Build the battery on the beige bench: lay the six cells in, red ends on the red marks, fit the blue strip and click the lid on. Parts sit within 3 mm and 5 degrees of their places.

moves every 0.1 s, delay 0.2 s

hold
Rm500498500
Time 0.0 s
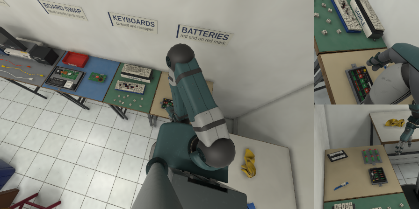C568 R526716317500600500465500594096t515488623i521606624m504606625e525585331

Ri498500500m500481499
Ri496500500m500456485
Ri495500500m501444462
Rm502458456
Ri498500500m502481468
hold
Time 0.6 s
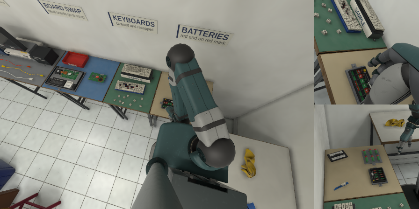C568 R526716317500600500465500594076t515488623i517605624m505553601e525585331

Rm501498493
Rt500501500i499499500m500500495
Rt500511501i499489501
R500500501500501501500t500514501
R501501503499504502500t500515501i500485501
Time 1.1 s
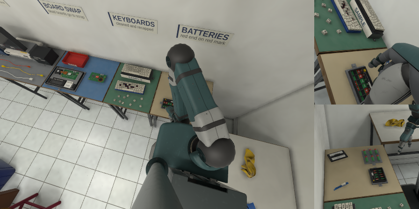C568 R526716317500600500465500594071t515488623i516605624m506543576e525585331

R503502505498507503500t500513500i500487500
R505504509497512506500t500513500i500487500
R507507512496518509500t500513500i500489500
R510509516494525512500t500504500i500498500
R514511519491531514500t500507500i501494500m500500498
